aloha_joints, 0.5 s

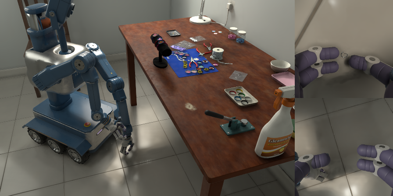R joints 125 -14 120 152 -41 -77, 551 -102 323, 57 33 -75, 50 -87 0, 37, tips 0 -28 130, 12 26 131, -12 26 131. L joints 69 -21 49 -17 -21 -64, 467 19 -1, 0 -3 -100, 17 98 -3, 13, tips 0 16 129, 12 -14 131, -12 -15 131. Torso joints 199. Camera 1230 -1018 1411, -40 71 -58, 88 48 -2
[1.204, -0.367, 0.851, -0.303, -0.365, -1.121, 0.10, 0.000, 0.016, 0.129, 0.012, -0.014, 0.131, -0.012, -0.015, 0.131, 2.187, -0.241, 2.087, 2.652, -0.713, -1.342, 0.29, 0.000, -0.028, 0.130, 0.012, 0.026, 0.131, -0.012, 0.026, 0.131, 0.199]

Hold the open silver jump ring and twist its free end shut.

[1.187, -0.364, 0.825, -0.305, -0.376, -1.125, 0.02, 0.000, 0.010, 0.129, 0.012, -0.009, 0.131, -0.012, -0.009, 0.131, 2.186, -0.241, 2.085, 2.652, -0.712, -1.341, 0.29, 0.000, -0.028, 0.130, 0.012, 0.026, 0.131, -0.012, 0.026, 0.131, 0.199]
